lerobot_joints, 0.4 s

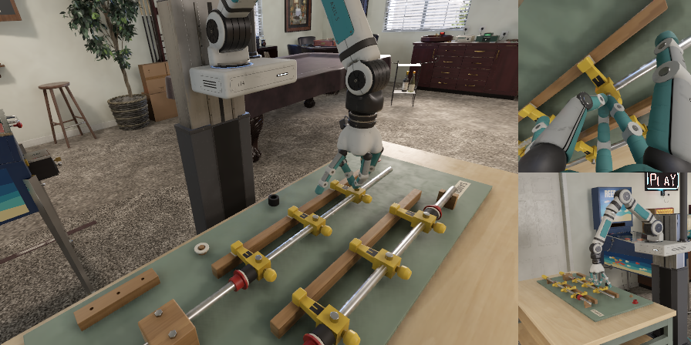R joints 3 42 108 1 29 -3, 561 -23 88, 0 1 -100, 100 0 0, 0, tips 0 -6 146, 101 -33 138, 6 4 149, -7 6 147, -102 -33 138. Torso joints 771. Base. Camera 865 -600 452, -67 58 -47, 67 74 -6
{"j1.pos": 2.9, "j2.pos": 42.3, "j3.pos": 108.1, "j4.pos": 0.7, "j5.pos": 29.5, "j6.pos": -3.5, "grip.pos": 0, "thumb_x.pos": 0.0, "thumb_y.pos": -6.1, "thumb_z.pos": 146.0, "index_x.pos": 101.3, "index_y.pos": -32.6, "index_z.pos": 138.5, "middle_x.pos": 5.8, "middle_y.pos": 3.9, "middle_z.pos": 149.5, "ring_x.pos": -6.6, "ring_y.pos": 6.0, "ring_z.pos": 146.9, "little_x.pos": -101.7, "little_y.pos": -33.4, "little_z.pos": 137.9, "t1.pos": 770.8, "forward.pos": 0.0, "left.pos": 0.0, "turn_left.pos": 0.0}

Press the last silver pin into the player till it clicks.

{"j1.pos": 2.8, "j2.pos": 44.0, "j3.pos": 107.5, "j4.pos": 0.4, "j5.pos": 28.6, "j6.pos": -3.2, "grip.pos": 0, "thumb_x.pos": 0.0, "thumb_y.pos": -3.7, "thumb_z.pos": 144.1, "index_x.pos": 101.2, "index_y.pos": -32.9, "index_z.pos": 139.0, "middle_x.pos": 0.9, "middle_y.pos": 2.7, "middle_z.pos": 147.6, "ring_x.pos": -2.4, "ring_y.pos": 3.4, "ring_z.pos": 144.5, "little_x.pos": -106.6, "little_y.pos": -34.7, "little_z.pos": 135.0, "t1.pos": 770.3, "forward.pos": 0.0, "left.pos": 0.1, "turn_left.pos": 0.0}
